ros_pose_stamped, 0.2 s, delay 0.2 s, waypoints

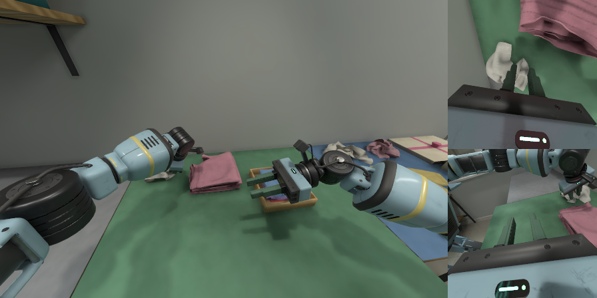R 479 -110 198, -2 97 -22, 100 2 -1, 30. L 735 157 62, 37 31 -88, -92 -1 -39, 24. Base. Head -6 34. Camera 223 -9 501, 82 -8 -56, -10 -100 0
right_pose: {position: {x: 0.4792, y: -0.1104, z: 0.1976}, orientation: {x: -0.549, y: -0.558, z: -0.433, w: 0.447}}
right_gripper: {position: 0.0301}
left_pose: {position: {x: 0.7352, y: 0.1575, z: 0.0621}, orientation: {x: -0.710, y: 0.660, z: -0.029, w: 0.246}}
left_gripper: {position: 0.0237}
base: {forward: 0.0000, left: 0.0000, turn_left: 0.000}
head: {pan: -0.098, tilt: 0.599}

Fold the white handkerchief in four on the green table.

right_pose: {position: {x: 0.4792, y: -0.1105, z: 0.1975}, orientation: {x: -0.549, y: -0.558, z: -0.433, w: 0.447}}
left_pose: {position: {x: 0.7416, y: 0.1611, z: 0.0498}, orientation: {x: -0.708, y: 0.662, z: -0.030, w: 0.246}}
base: {forward: -0.0002, left: -0.0009, turn_left: 0.000}
